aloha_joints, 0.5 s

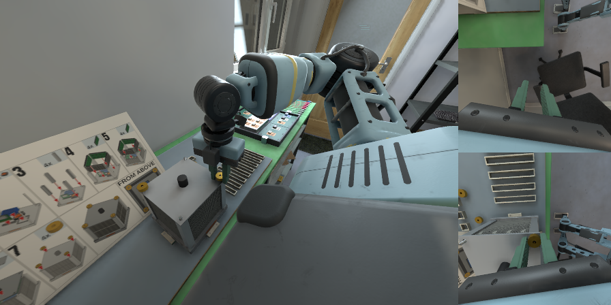R joints -10 114 52 135 110 -84 -39, 360 -289 973, 0 1 -100, -98 -17 0, 24. L joints 151 79 -85 122 116 -116 126, 346 382 1083, 0 0 -100, -97 25 0, 26. Torso joints 364. Base. Head -55 38. Camera 179 -70 1277, 45 -65 -62, -82 -57 0
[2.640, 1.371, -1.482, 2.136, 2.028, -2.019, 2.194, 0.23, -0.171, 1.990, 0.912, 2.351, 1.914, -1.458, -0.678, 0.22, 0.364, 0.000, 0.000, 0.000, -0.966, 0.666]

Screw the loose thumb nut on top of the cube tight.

[2.643, 1.369, -1.480, 2.137, 2.032, -2.021, 2.198, 0.23, -0.083, 2.012, 0.810, 2.355, 1.927, -1.420, 0.513, 0.00, 0.363, 0.000, 0.000, 0.000, -0.965, 0.666]
